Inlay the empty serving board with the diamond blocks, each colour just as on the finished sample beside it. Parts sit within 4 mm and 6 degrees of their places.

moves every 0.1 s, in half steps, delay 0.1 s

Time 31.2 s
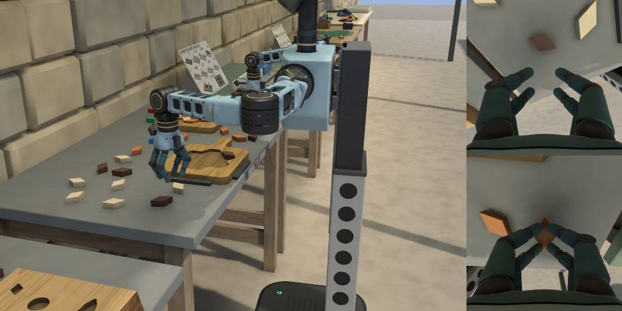C520 R518646814500600500523500597006t519490630i519512630m481512630r481490630e587577784 L451635585500600500574500567032t519524631i519476632m481476631r481524631e513578540

R449458388500488500500t499509496i500486494m500486494r500514493
R442480370500488500500i500485493m500485493r500515493
R441494357497488500500t499510495i500484492m500484492r500516492
R444500352497488500500
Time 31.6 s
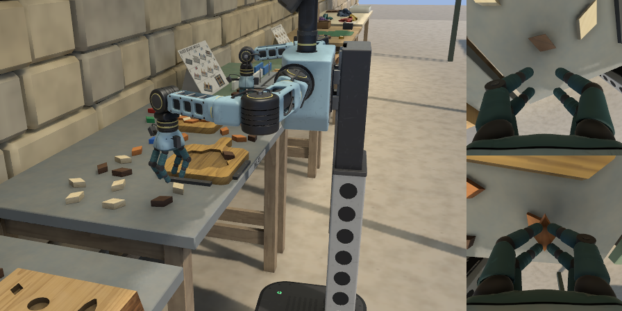C520 R508641793500600501515499599006t519490630i519512630m481512630r481490630e584577785 L451635585500600500574500567032t519524631i519476632m481476631r481524631e513578540

R449500350497488500500
R453500349497486500500
R454500348497486500500
R459500346499486501500e404516509
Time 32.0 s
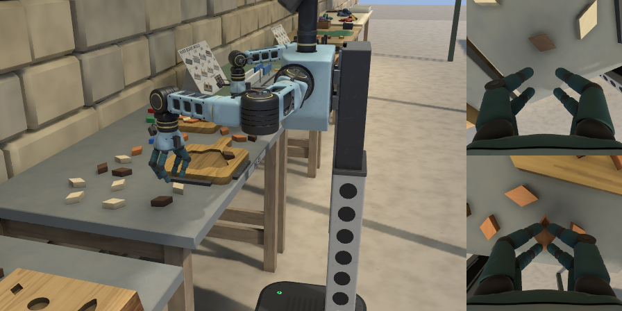C520 R499641767500600501508499600006t519490630i519512630m481512630r481490630e572580788 L451635585500600500574500567032t519524631i519476632m481476631r481524631e513578540

R463500345499488501500e391510502
R466498345499488501500e381510491
R470500344497488500500
R473500344497488500500
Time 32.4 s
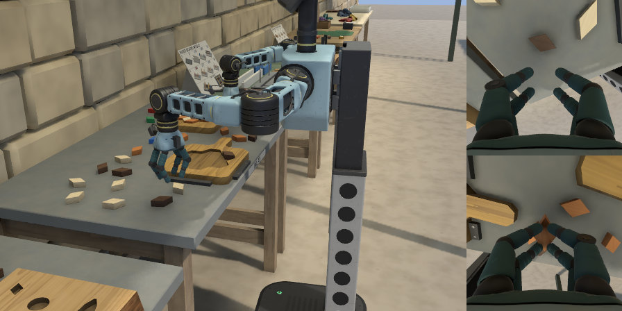C520 R492641740500600501500499600006t519490630i519512630m481512630r481490630e552582787 L451635585500600500574500567032t519524631i519476632m481476631r481524631e513578540

R477500342497488500500
R481500341499486501500
R484500341499486501500
R487500341497486500500e372508412
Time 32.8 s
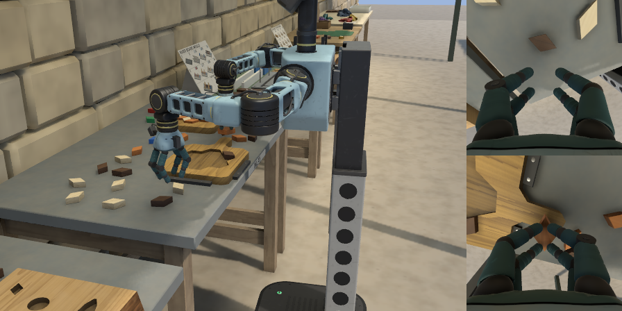C520 R488641713500600501492499600006t519490630i519512630m481512630r481490630e528585777 L451635585500600500574500567032t519524631i519476632m481476631r481524631e513578540

R493500341497488500500
R497500343497488500500
R499506351499488501500
R502512366499488501500
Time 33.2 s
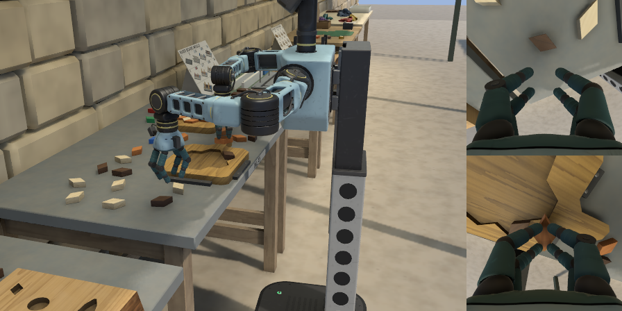C520 R487641686501600501485499599006t519490630i519512630m481512630r481490630e509586759 L451635585500600500574500567032t519524631i519476632m481476631r481524631e513578540

R504516391499490501500
R505518421497492500500
R504512455
hold
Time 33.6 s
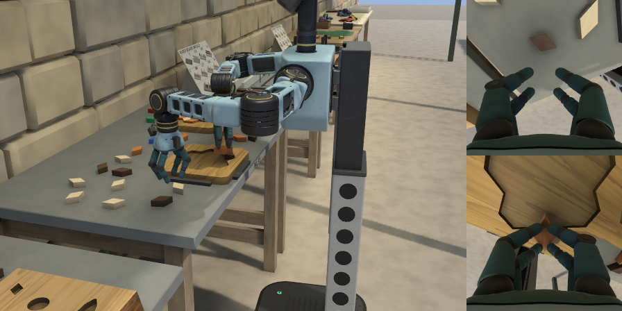C520 R487644670501600501480499598006t519490630i519512630m481512630r481490630e501588745 L451635585500600500574500567032t519524631i519476632m481476631r481524631e513578540

R502502496
R503500500499500501500
hold
hold
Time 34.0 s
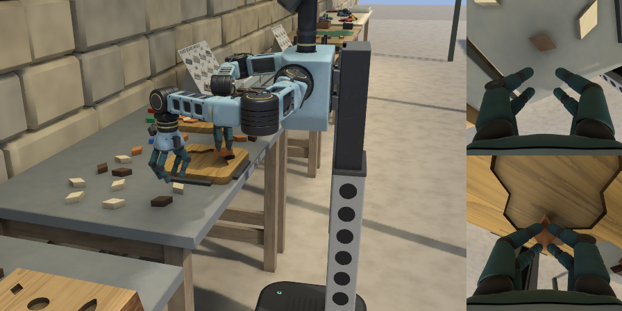C520 R487644669500600500480500598006t519490630i519512630m481512630r481490630e501588744 L451635585500600500574500567032t519524631i519476632m481476631r481524631e513578540

R504500502499496501500
R506502500499494501500
R504508502
R504510502
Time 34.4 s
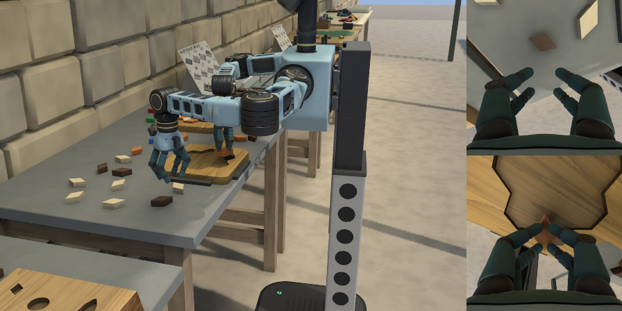C520 R487645669500600500477500597006t519490630i519512630m481512630r481490630e501589745 L451635585500600500574500567032t519524631i519476632m481476631r481524631e513578540

R501512501
R503512500
R503514500
R504514502
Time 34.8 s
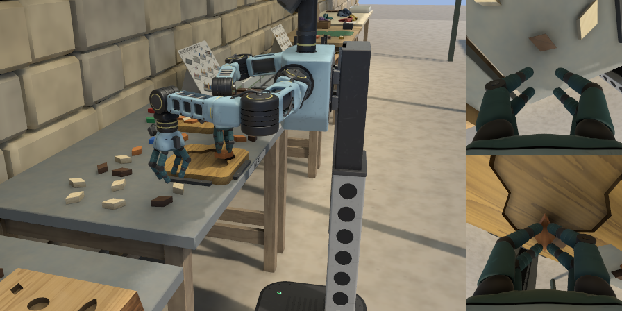C520 R487647669500600500477500597006t519490630i519512630m481512630r481490630e502590744 L451635585500600500574500567032t519524631i519476632m481476631r481524631e513578540

R503514503
R503512503
R506508503
R508504503
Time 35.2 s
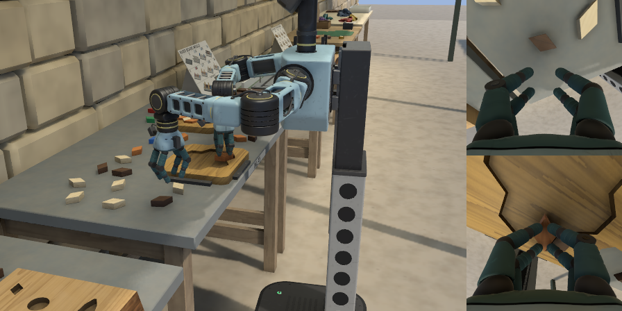C520 R487649669500600500477500597006t519490630i519512630m481512630r481490630e502591745 L451635585500600500574500567032t519524631i519476632m481476631r481524631e513578540

R511502503
R510502504
hold
R504500502
